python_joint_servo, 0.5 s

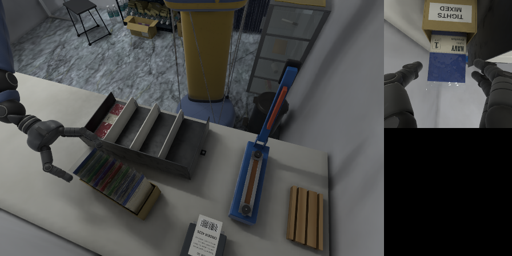R joints 83 64 -114 87 -7 36 -26, 858 -378 165, 35 80 -48, -92 40 0, 114, tips 0 -69 177, 15 67 178, -15 68 178. Torso joints 833. Base. Camera 1087 39 756, -53 -9 -84, -9 100 -5
arm.servo_j([1.455, 1.120, -1.995, 1.511, -0.127, 0.634, -0.453])
arm.gripper.move(0.114)
arm.move_thumb(0.000, -0.069, 0.177)
arm.move_index(0.015, 0.067, 0.178)
arm.move_middle(-0.015, 0.068, 0.178)
torso.move(0.833)
base.move(0.000, 0.000, 0.000)

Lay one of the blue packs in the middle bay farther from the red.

arm.servo_j([1.422, 1.078, -1.979, 1.496, -0.108, 0.603, -0.443])
arm.move_index(0.015, 0.068, 0.178)
